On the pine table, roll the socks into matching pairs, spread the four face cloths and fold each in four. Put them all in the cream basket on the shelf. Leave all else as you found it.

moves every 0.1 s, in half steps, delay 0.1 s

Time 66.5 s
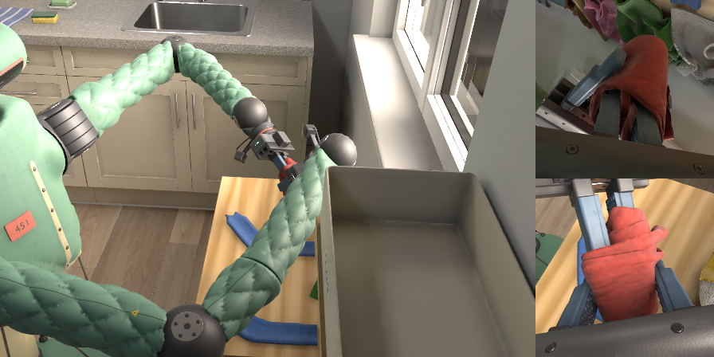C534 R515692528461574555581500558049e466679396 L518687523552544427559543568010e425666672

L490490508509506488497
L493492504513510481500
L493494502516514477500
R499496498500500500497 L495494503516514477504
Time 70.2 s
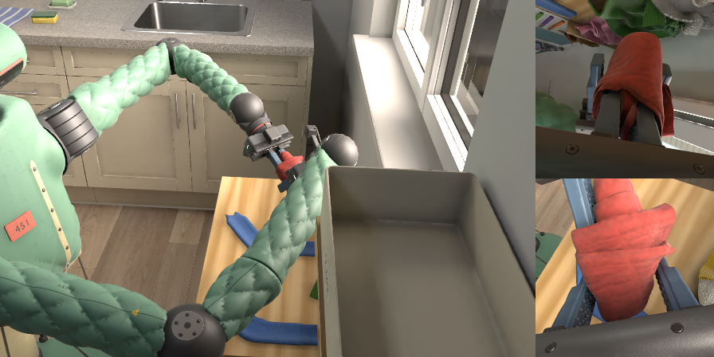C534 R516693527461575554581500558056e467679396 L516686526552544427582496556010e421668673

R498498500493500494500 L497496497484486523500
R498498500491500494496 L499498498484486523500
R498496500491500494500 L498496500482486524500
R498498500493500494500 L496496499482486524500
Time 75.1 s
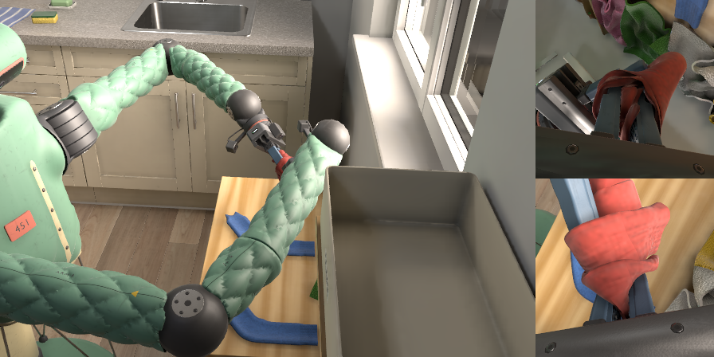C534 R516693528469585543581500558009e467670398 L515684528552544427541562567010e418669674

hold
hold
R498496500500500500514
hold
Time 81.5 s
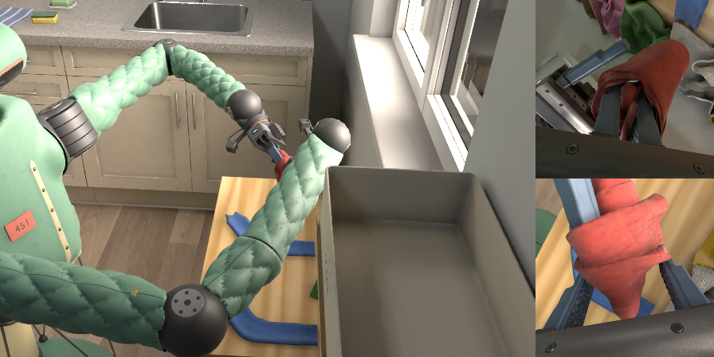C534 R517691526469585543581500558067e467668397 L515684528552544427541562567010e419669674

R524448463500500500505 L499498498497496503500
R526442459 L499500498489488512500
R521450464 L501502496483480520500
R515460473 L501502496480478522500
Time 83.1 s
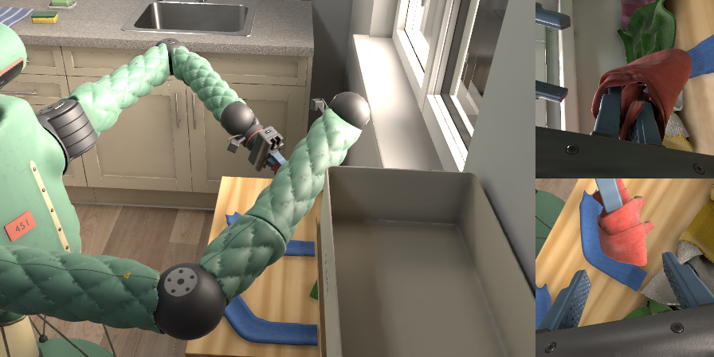C534 R524675517470588536578500563075e467657398 L517688526564538433474593527010e421669673

R493494504497496495500 L501502496474482521500
R491494504497496497500 L499502496474484521500
R490494506497498497500 L499502494474484521500
R492496506497498497500 L501502496474486521500
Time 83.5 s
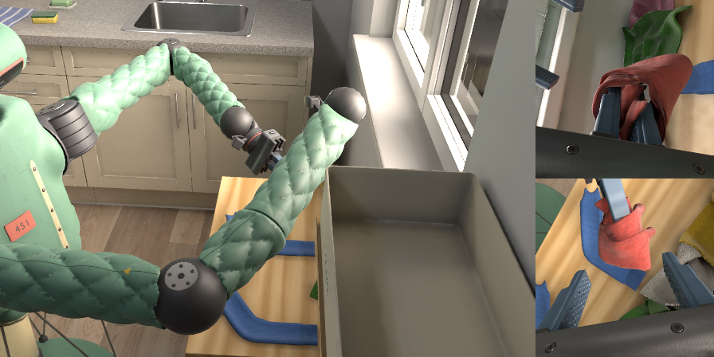C534 R523675518472590534576500565075e467656399 L518689526566535434458591506010e421669673

R490496506497496497500 L501502496474486521500
R490496506497496497500 L501502496472486520500
R490494506497496497500 L501502494472486520500
R490494506497496497500 L501502496472488520500
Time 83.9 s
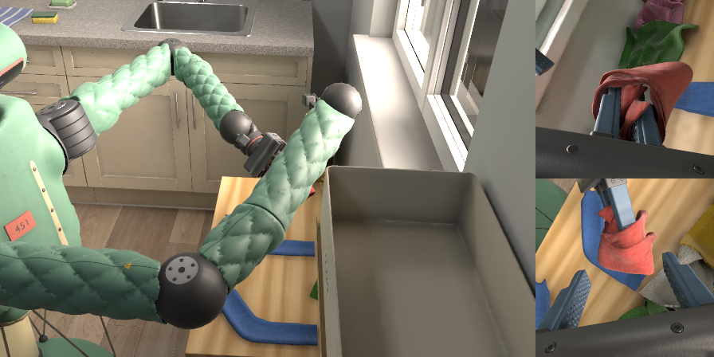C534 R521674520473591531574500567075e467654401 L518690525568532434444581481010e423668672

R490496508497496497500 L499502496472488522500
R490498508 L499502496472488522500
R488496507499498498500 L501502494472488522500
R488496507497496497500 L501502496472490520500
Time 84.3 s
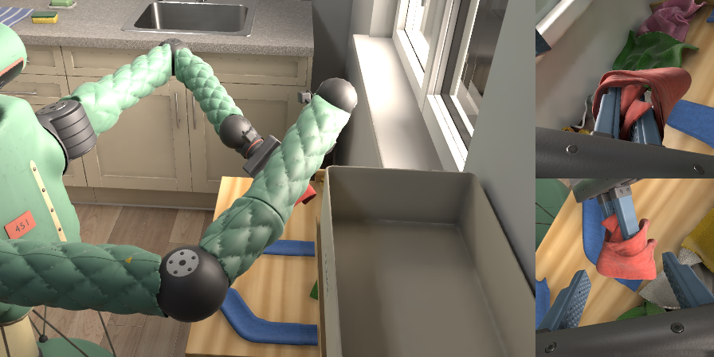C534 R520674521473592528573500568075e467653402 L519691524569529434436567463010e423669672

R487496509497496497500 L499502496472490520500
R489496510497496497500 L499502496472490520500
R489496510497496495500 L499500494472490520500
R487496509 L501502496471492520500
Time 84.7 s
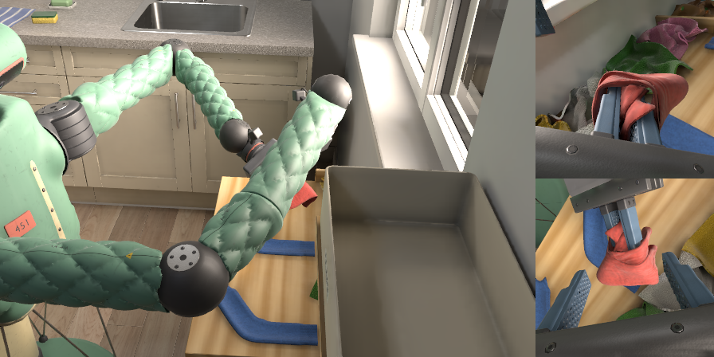C534 R518674523474593525571500570075e468651404 L519693524570526434431548446010e424669672

R487500511499498498500 L501500496471492520500
R485506513 L501500496470492522500
R482514516 L499502494472492522500
R481522518 L499502494472494522500
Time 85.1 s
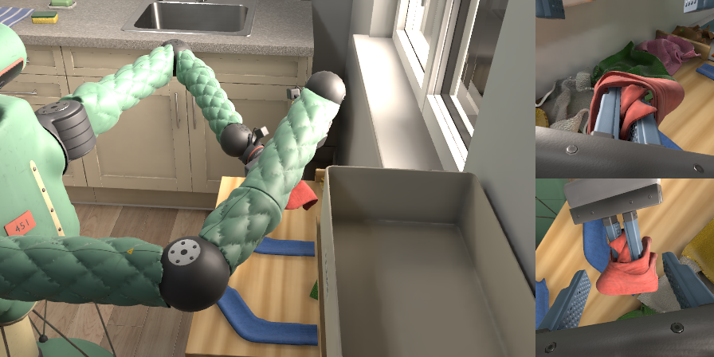C534 R516675526476594524570500572075e468651405 L520694523570523433429524434010e425669672

R479524520 L499500496475496517500
R481522518 L499498498487498509500
R485516513
hold
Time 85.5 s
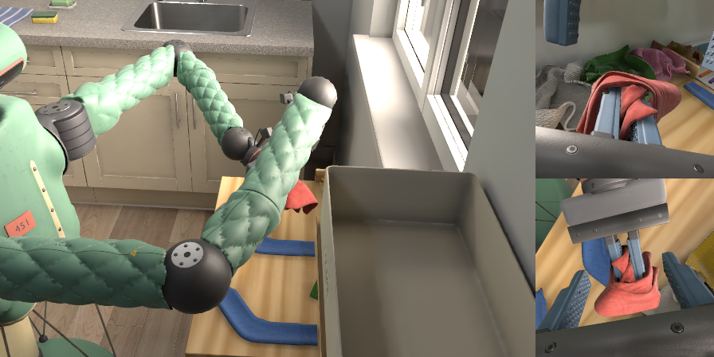C534 R512680530476594524570500572075e468653407 L520694522570520431429504429010e425669671

hold
hold
hold
hold
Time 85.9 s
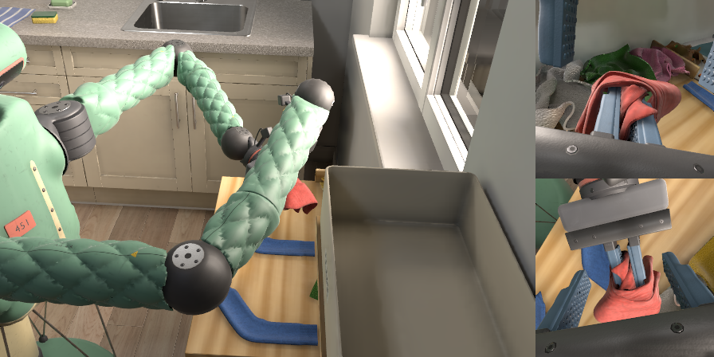C534 R512681531476594524570500571075e468654407 L520694522570521432429504429010e425669671

hold
hold
R493514502499500498491
R490532508497500497483
R487542509497500497500
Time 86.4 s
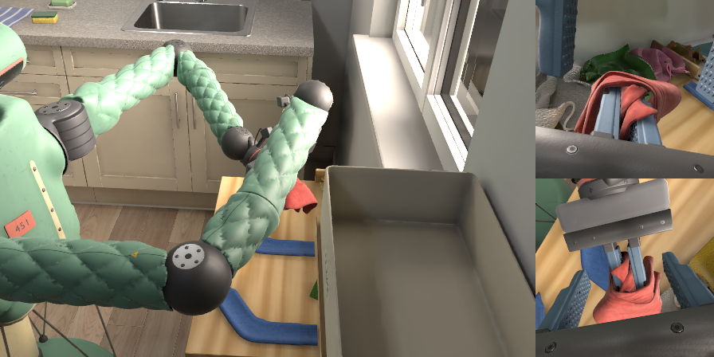C534 R511685532477595523570500572066e469655407 L520694522570521432430504429010e425669671

R487540509497500497490 L498496500500500500504
R488534507
R490524506 L496496499500500498503
R493518502
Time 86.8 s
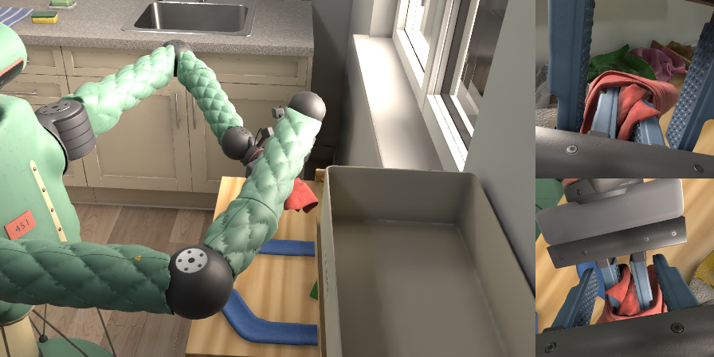C534 R509692533478595521570500572056e469658408 L520694522570521432429504429014e425669671

R493516502500500498496
R493512502 L499496498
R496506501
hold
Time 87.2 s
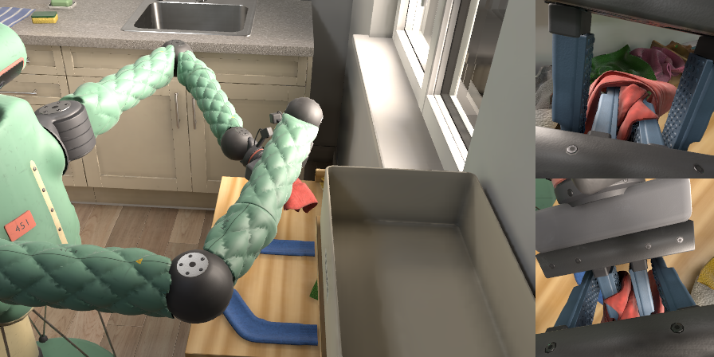C534 R508695534479595521570500572052e469660408 L520694522570520432430505429013e425669671

hold
R496496499
R496496499500500500497
R498496500500500500494
hold
R499498498 L496496501
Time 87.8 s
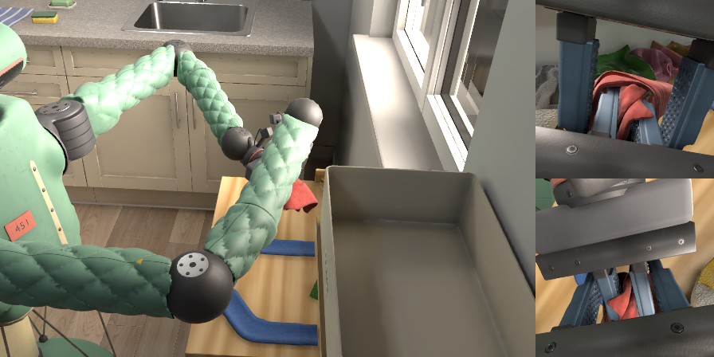C534 R508696534478595521570500572046e469660408 L520694522570520432430505429013e425669671

L495496503
L493494502
L491494504
L490494506
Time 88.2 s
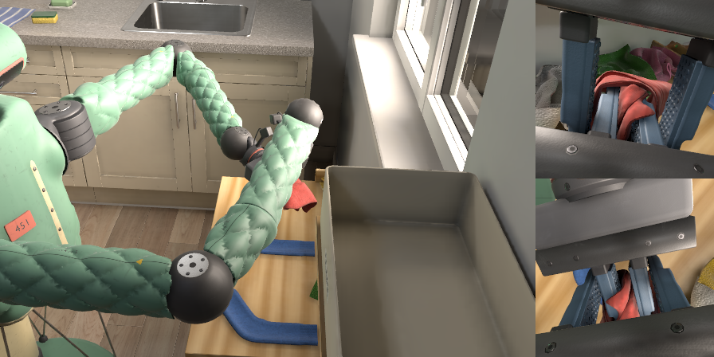C534 R508696534478595521570500572046e469660408 L520694523570520432429505429013e425669672

L490494508
L489494510
L487494509
L488492507
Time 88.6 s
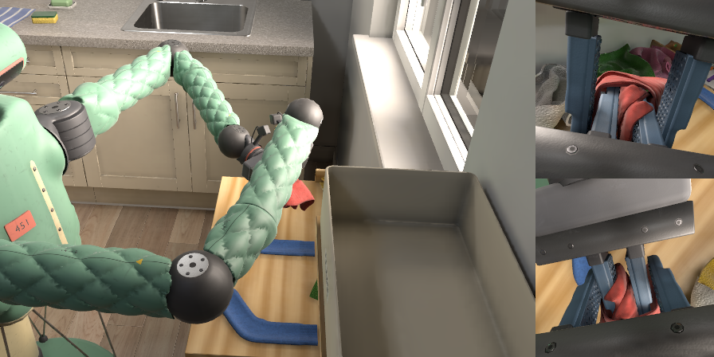C534 R508696534478595521570500572046e469660408 L518694525570520432430505429013e422670673

L488492507
L490494508
L490496506
L491496502
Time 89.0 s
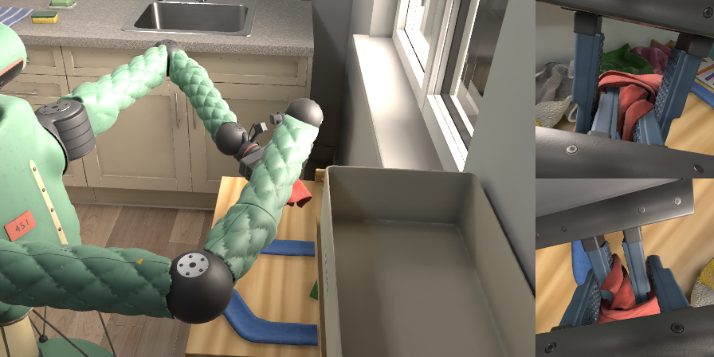C534 R508696534478595521570500572046e469660408 L516693527570520432430505429013e418670674

L494496501
hold
hold
hold
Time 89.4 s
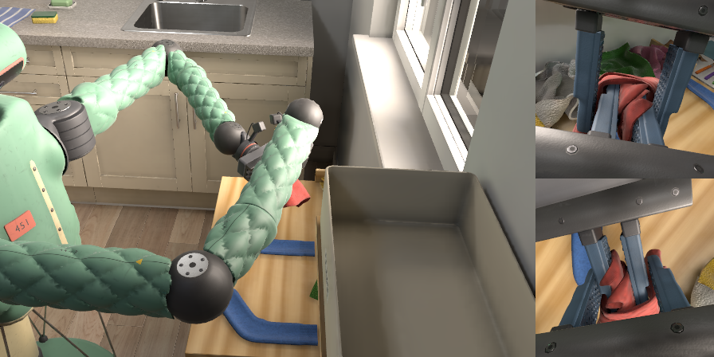C534 R508696534478595521570500572046e469660408 L515693527570520432430505429013e417670675

hold
hold
hold
hold
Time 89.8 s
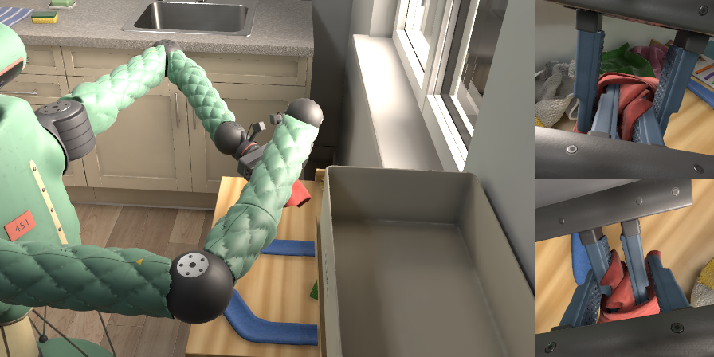C534 R508696534478595521570500572046e469660408 L515693527570520432430505429013e417670675

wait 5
R496496499500500500508 L498496500500500500497
hold
hold
R498496500
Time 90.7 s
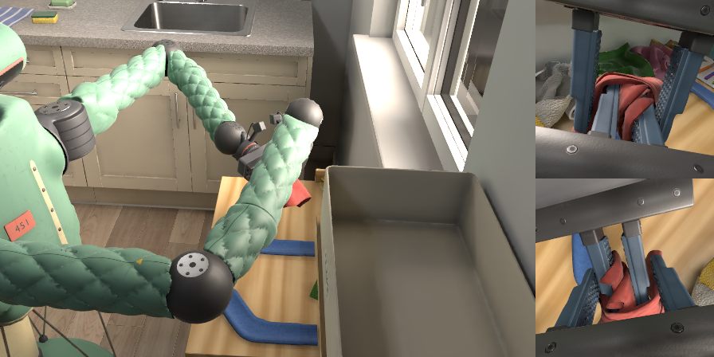C534 R508696534478595521570500572054e469660408 L515693527570520432430504429013e417670675

hold
hold
hold
L499496498500500500497
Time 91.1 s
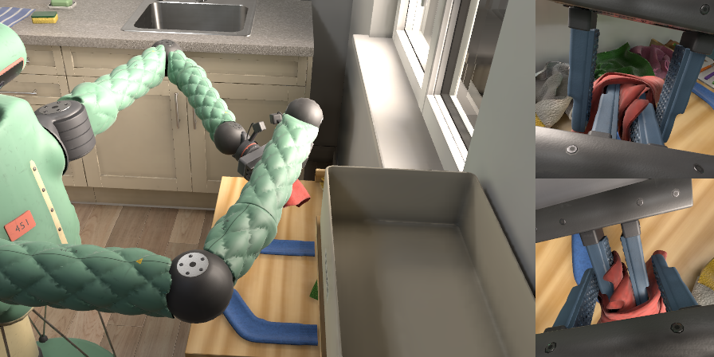C534 R508696534478595521570500572054e469660408 L515693527570520432430504429010e417670675

hold
R499496498 L496496499500500500505
L496496499
hold
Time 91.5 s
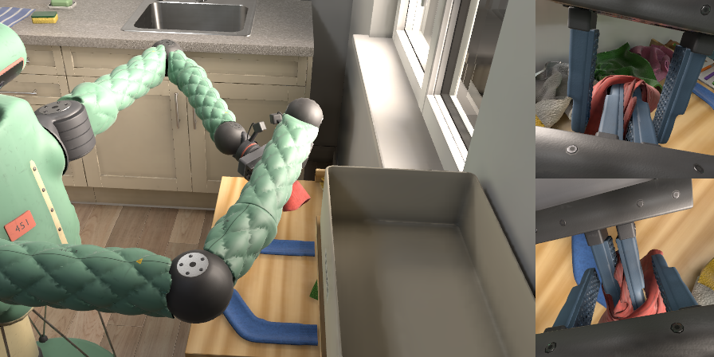C534 R508696534478595521570500572054e469660408 L515693527570520432430504429005e417670675

R496496499500500500508 L498496500500500500497
L498496500
R498494500500500500515 L499496498500500500495
R499494498
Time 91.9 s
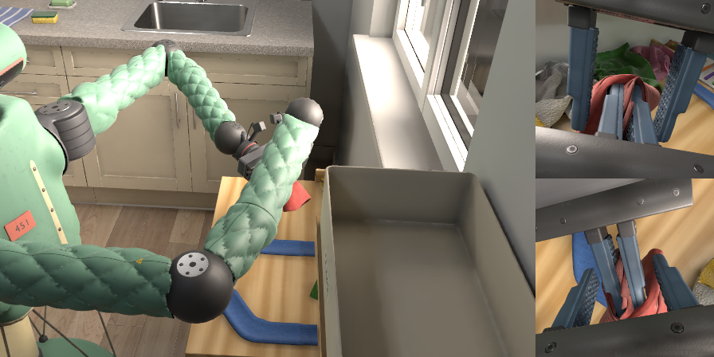C534 R508695534478595521570500572063e469660408 L515693527570520432430504429005e417670675

R499490496500500500505
R501480494
R504464493500500500505 L498496500500500500490
R509450488
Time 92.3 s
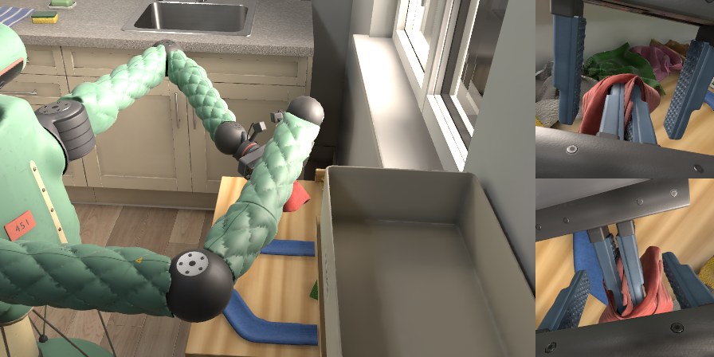C534 R509694533478595521570500572074e469659408 L516693527570520432430504429004e417670675

R512438484500500500504
R515440481
R515448481
R517464481
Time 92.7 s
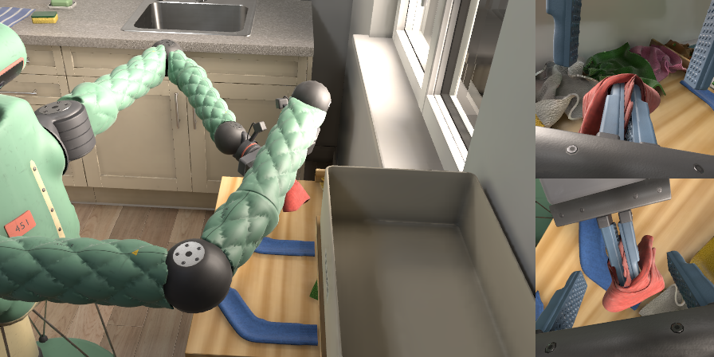C534 R512682530478595521570501572083e468652407 L516693527570520432430504429003e417670675

R517474481502500500504 L499496498503500497500
R519482480 L499496498514504485500
R520482476502500500500 L497496497527508472500
R520484478502500500500 L496496499535510467500
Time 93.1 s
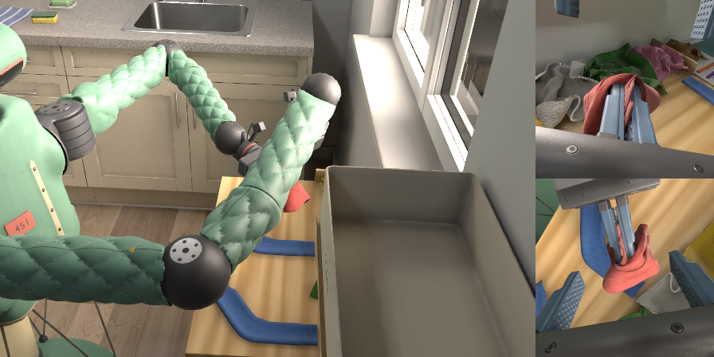C534 R516677527477595522570500572087e468651407 L516693527570520432429510430003e417670674

R517488480501500502504 L496494499535510465500
R512490484501500502500 L498496500535510465500
R509492490 L498498500538510464500
R503496495502500500500 L498496500535510465500
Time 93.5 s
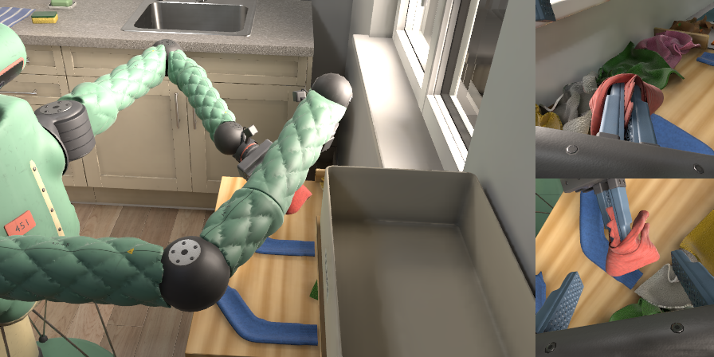C534 R520675523476594523570500572091e468651406 L516693527570520432431544442003e417670675

R498498500 L498494500535510465500
R496502499 L498496500538510464500
R496502501 L497496497535510465500
R496504501 L497496497535510465500
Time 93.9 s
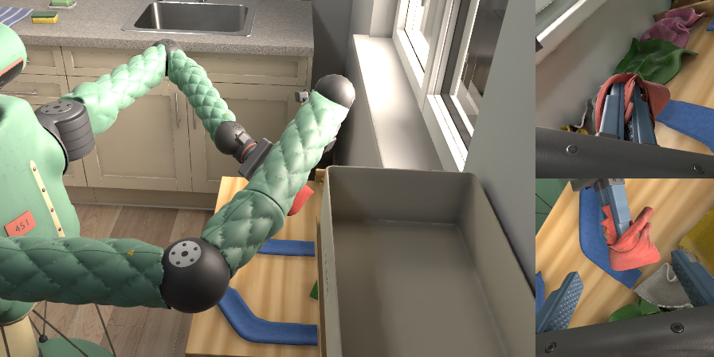C534 R521675523476594524570500572091e468651405 L516693527570520432442573462003e417670675

R494504501 L498496500535510465500
R494506501 L498496500535510465500
R496504499 L498496500535510465500
R496502499 L498496500535510465500
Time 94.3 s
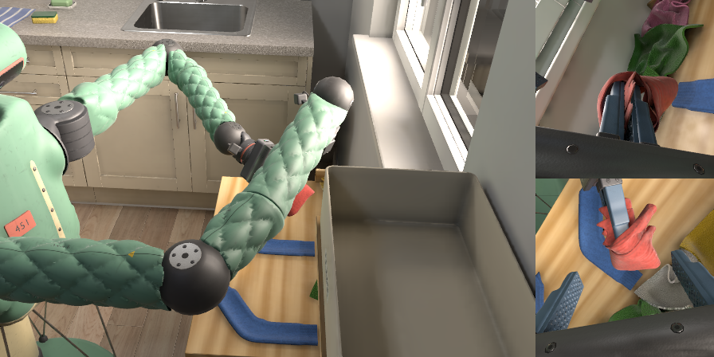C534 R520677523476594524570500572091e468652405 L516693527570520432462591487003e417670675

R496502499 L498496500535510467500
R496500501 L497496497522506479500
L497496497508502492500
hold
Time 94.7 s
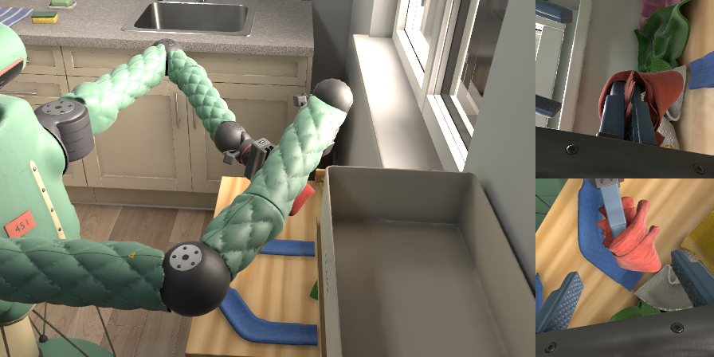C534 R520678523476594524570500572091e468653405 L516693527570520432482598510003e417670674

L498496500
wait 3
L498494500
hold
hold
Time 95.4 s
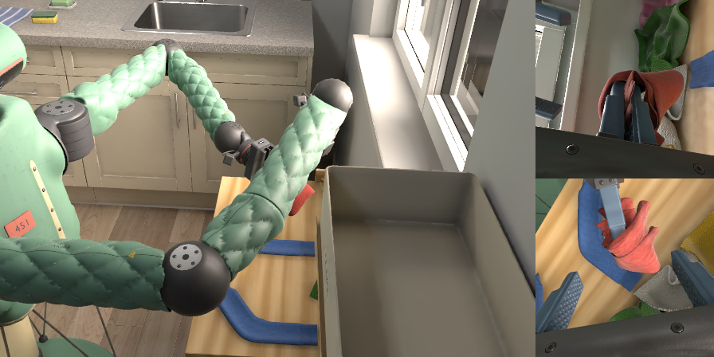C534 R520678523476594524570500572091e468653405 L516693527570520432482598511003e417670675

hold
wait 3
R492512506502500500497
R486528515503500503500
R481540520
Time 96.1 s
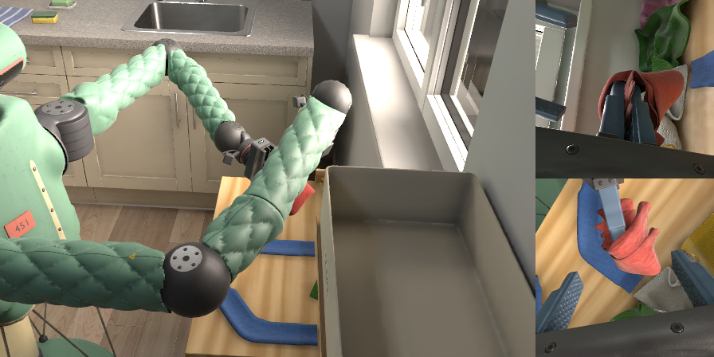C534 R519680524475594524570500572089e468654405 L516693527570520432482598511003e417670675

R480542522501500502495
R481542518
R484540515502500500497
R487536511
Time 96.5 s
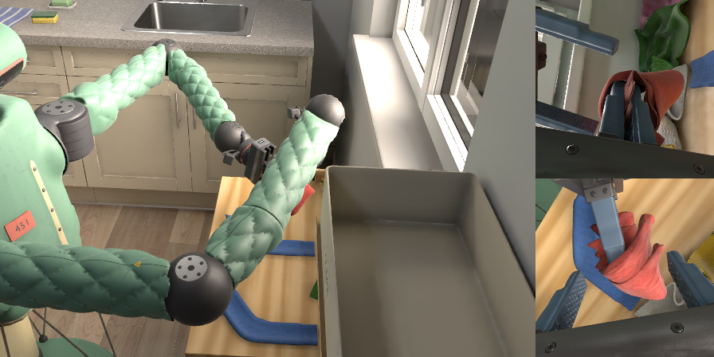C534 R516689529474593525570500572080e469660406 L516693527570520432482598511003e417670675

R489534510
R490528508
R490522506500500500488
R491514502
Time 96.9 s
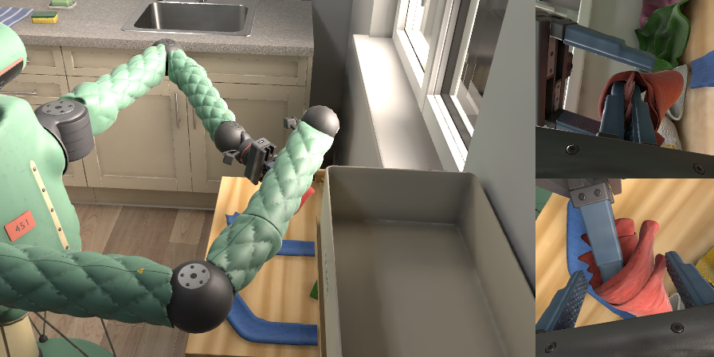C534 R514697531473593526570500572071e469664407 L516693527570520432482598511003e417670675

R492508500500500500490
R492504498
R494502499500500500492
R494502499
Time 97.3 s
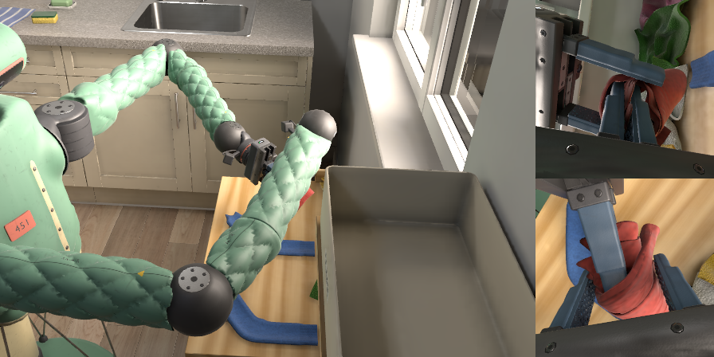C534 R513699531473593526570500572051e469666406 L516693527570520432482598511003e417670675

R496500499500500500497 L498496500503502497500
L498496500513504489500
R498498500500500500497 L498496500524506477500
L497496497527508472500
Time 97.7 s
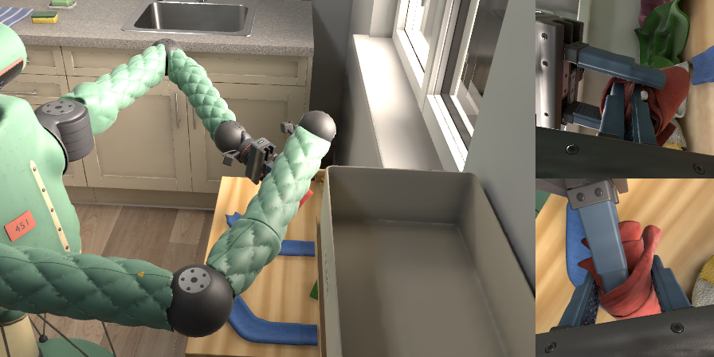C534 R513699531473593525570500572045e469666406 L516693527570521432487598517003e417670675

L497498497530510470500
L498498500530508470500
L498496500530508470500
L497496497530508470500
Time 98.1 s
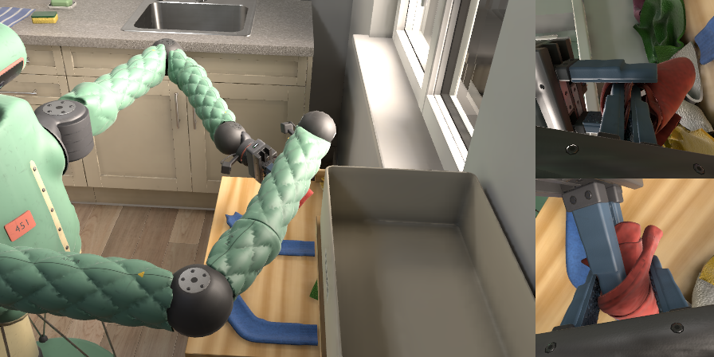C534 R513700531473593525570501572045e469666406 L516693527571520432510592537003e417670675

R497496497500500498503 L497496497529508472500
L498496500529508472500
L498496500530510470500
R498496500 L498496500530510470500
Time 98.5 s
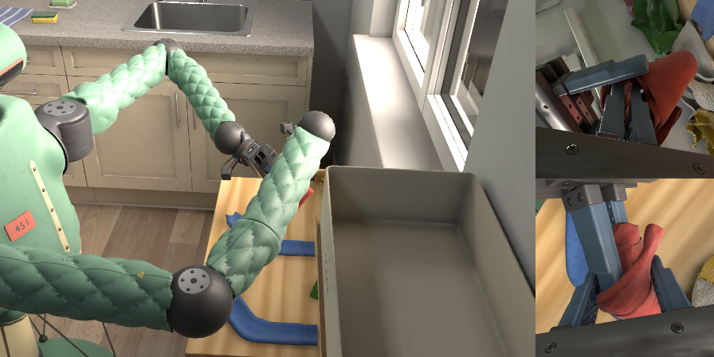C534 R513700531474593526570500572048e469666406 L516693527570520432533576556003e417669675

R498496500500500500497 L498496500530508470500
L498496500529508472500
R496498499500500500509 L497496497529508472500
L499496498529508472500
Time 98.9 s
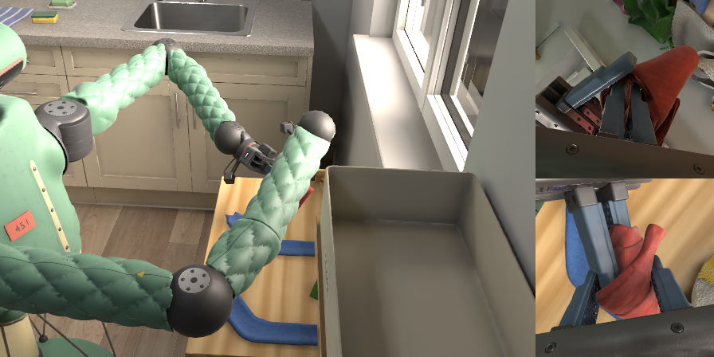C534 R513699531474593526570500572045e469666406 L516693527570520432548557567003e417669675

L499496498527508472500
R499496498 L498496500519506482500
hold
hold
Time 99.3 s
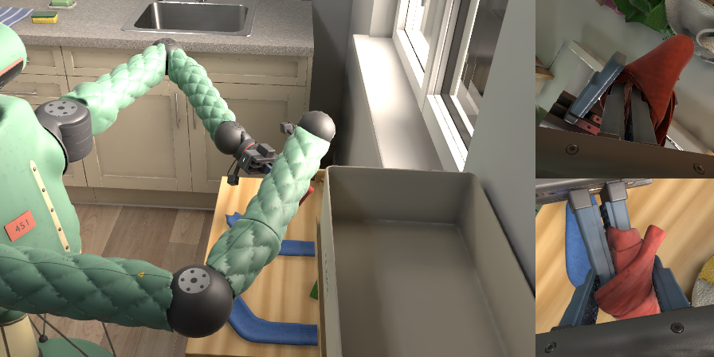C534 R513700531474593526570500572047e469666406 L516693527570520432559537572003e417669675

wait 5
R498496500500500500511
hold
hold
hold
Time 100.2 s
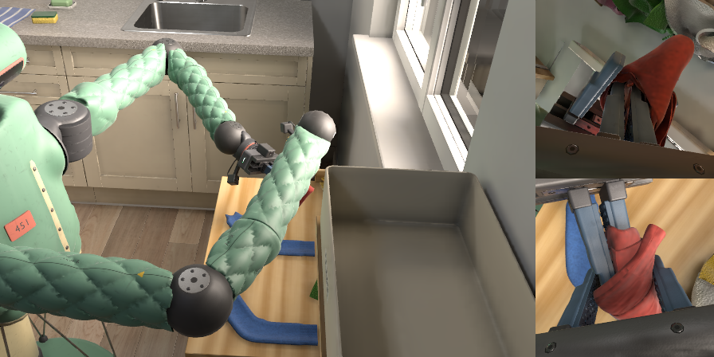C534 R513699531474593525570500572058e469666406 L516693527570521432559538572003e417669675

R496496499500500500511
hold
R499496498500500500511
R499496498
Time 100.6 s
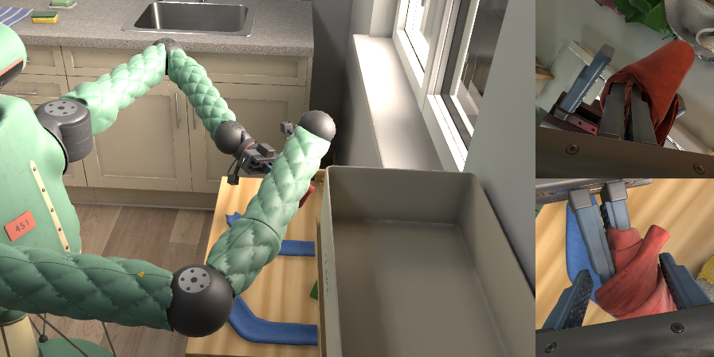C534 R513699531473593525570500572078e469666406 L516693527570521432559538572003e417669675

R499494498
R501486496
R504476493
R510460486
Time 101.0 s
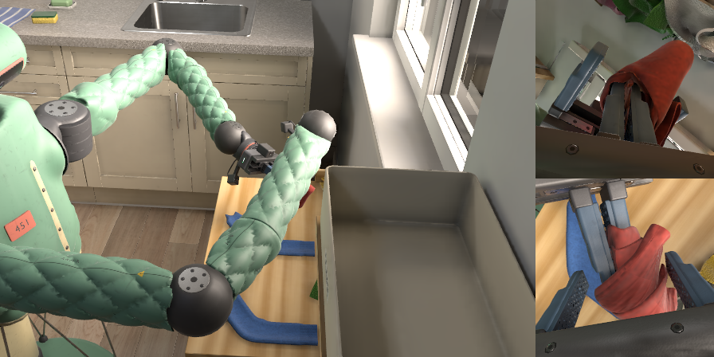C534 R513699531473593525570500572080e469666406 L516693527570521432559538572003e417669675

R517444481
R520434478
R522430477 L498496500500500500500
R520436476 L500496502486494513500
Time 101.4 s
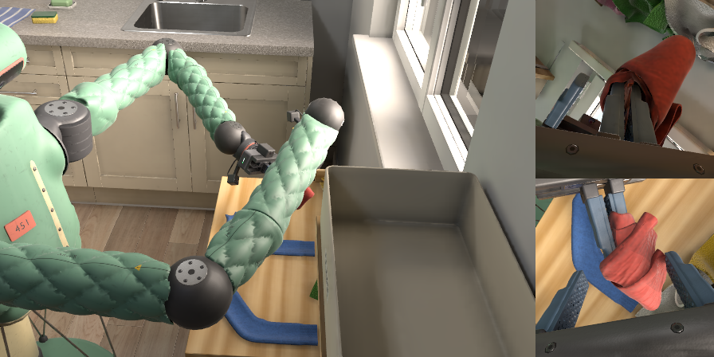C534 R517688528473593525570500572080e469660406 L516693527570520432559538572003e417669675

R518442478500500500496 L501492504468488531500
R512456478499504498500 L502490507456484545500
R511464480497508497493 L504490509453482548500
R509470482495510497500 L504490509453480548500
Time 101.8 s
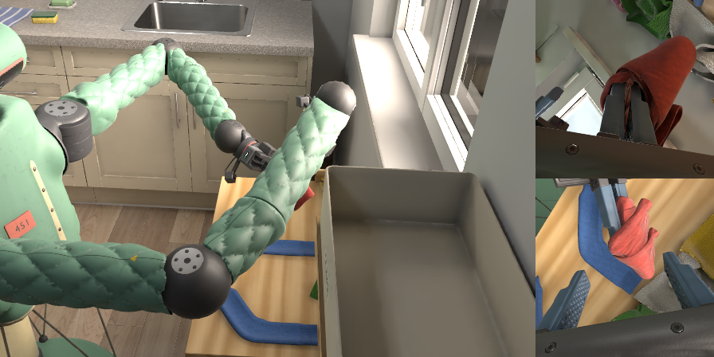C534 R521677523474593525570500571076e468654405 L516692528571521433544561566003e417669675

R509474482495510497496 L502490509454480546500
R507474481495512495500 L502490509451480548500
R507474481495512495496 L502490507451482548500
R505476481495510495500 L504490507452482546500
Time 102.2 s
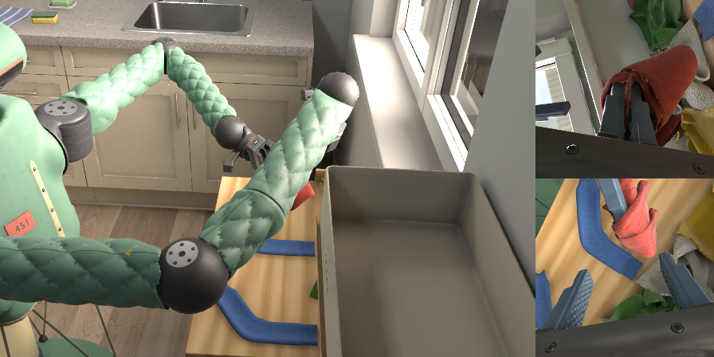C534 R523672519478595524576501565069e467649403 L517691530573523435509590543003e416669675

R507476481495510497496 L504490509452480546500
R506478483495512497500 L504490509454480546500
R506480483493512494497 L502490509451482548500
R504482483493512494500 L502490507450482545500
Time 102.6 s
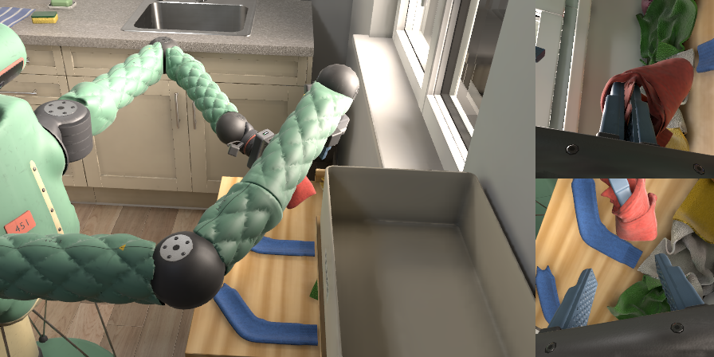C534 R525668516483596522581501559061e466645401 L519690532573526437474596509003e415668675

R504484484495512495496 L502490507450480545500
R503486488495512497500 L504490507452480546500
R502488490495510497496 L504490507452480546500
R502490492495510497500 L502490509450480545500
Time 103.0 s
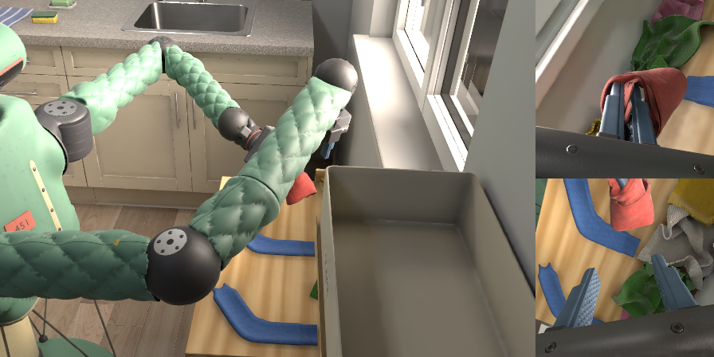C534 R527665513488598519586501552054e465641400 L520688534573528437445578471003e414668676

R500492492495512495500 L502488509450480545500
R499494496495508495500 L502488507450480545500
R499496498497504497500e503500513 L502490507450480543500e502508499
R499498498496502499500e503498515 L502490507450478543500
